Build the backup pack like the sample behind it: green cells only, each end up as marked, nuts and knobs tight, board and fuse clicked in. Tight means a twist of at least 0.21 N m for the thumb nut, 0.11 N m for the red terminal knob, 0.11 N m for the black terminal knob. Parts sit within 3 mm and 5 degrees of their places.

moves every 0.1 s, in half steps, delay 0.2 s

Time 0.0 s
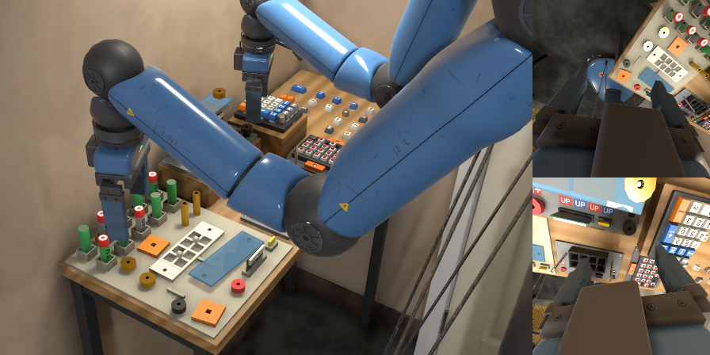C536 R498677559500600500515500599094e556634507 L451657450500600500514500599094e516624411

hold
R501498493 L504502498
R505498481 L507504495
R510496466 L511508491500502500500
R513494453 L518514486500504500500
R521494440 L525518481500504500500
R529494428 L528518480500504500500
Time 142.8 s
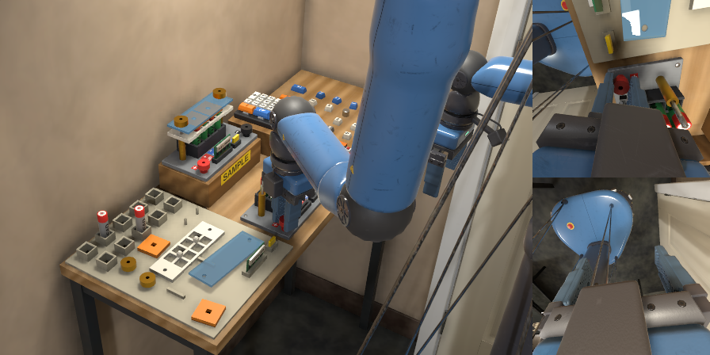C536 R587693521500600500559500581094e649614475 L511709506499600500457500590023e535636431

L502500499497610499500
L502500499497610499500
L501500497497608499500
L501500497497608499500
L501500497497608499500
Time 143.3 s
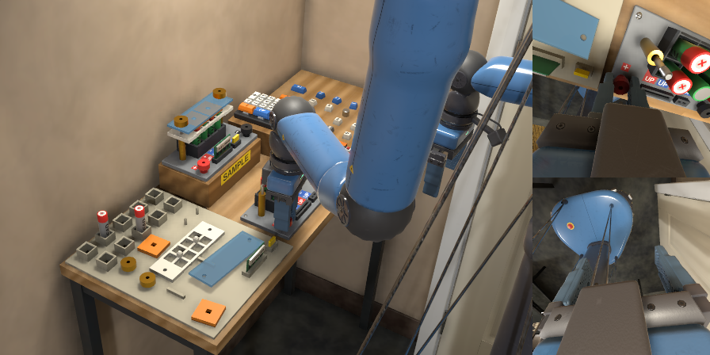C536 R587693521500600500559500581094e649614475 L511709507499600500556500583023e535636431

L500500496497608499500
L500500496498608501500
L500500496498608501500
L500500496497608499500
L500500496498610501500
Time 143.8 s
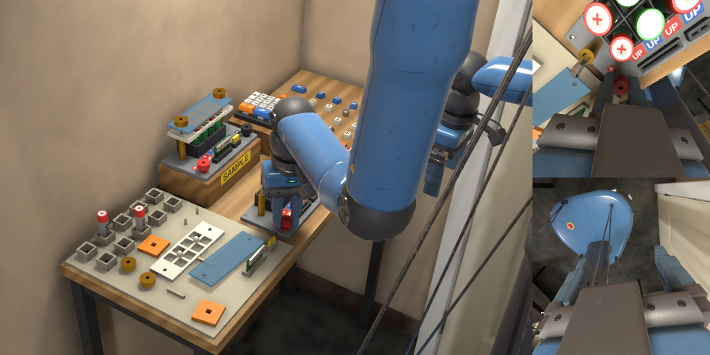C536 R587693521500600500559500581094e649614475 L512709507499600500600501494023e535636431

L497500495498610501500
L497500495498608501500
L497500495498608501500
L496500498497608502500
L496500498497608502500
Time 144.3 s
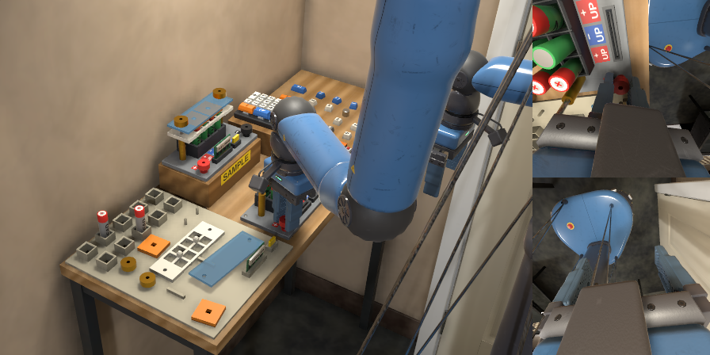C536 R587693521500600500559500581094e649614475 L512709507500600500553501416023e535636431

L496500498498608501500
L496500498498608501500
L496500498498608501510
L496500498498608501509
L497500499498600501500
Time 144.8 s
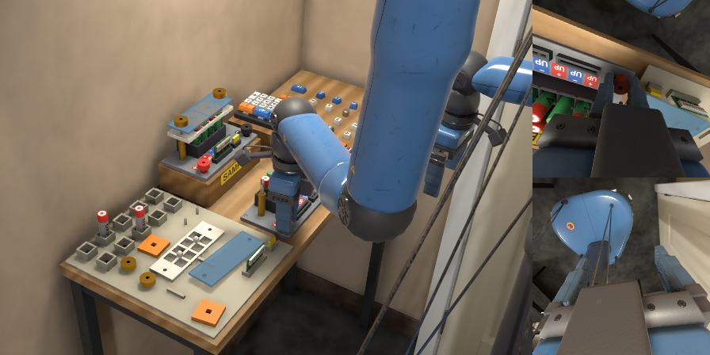C536 R587693521500600500559500581094e649614475 L512709506499600500454500411023e535636431

L497500499498562501500
L497500499498514501500
L498500501500458500500
L501500502500412500500
L500498500501394502500
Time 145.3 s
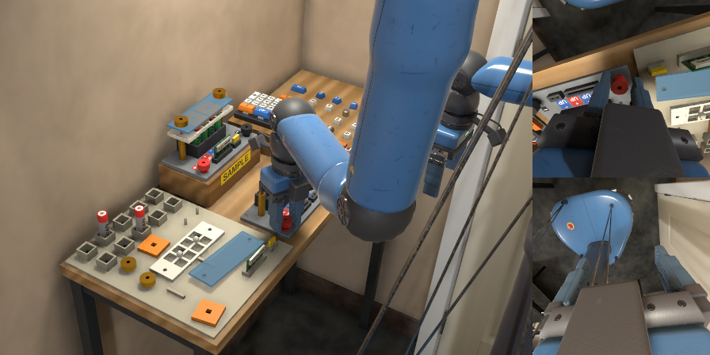C536 R587693521500600500559500581094e649614475 L511709506499600500421499439032e535636431

L500498500501392502500
L500500500500392500500
L500500500502392499500
L500500500501392502500
L500500500501392502500
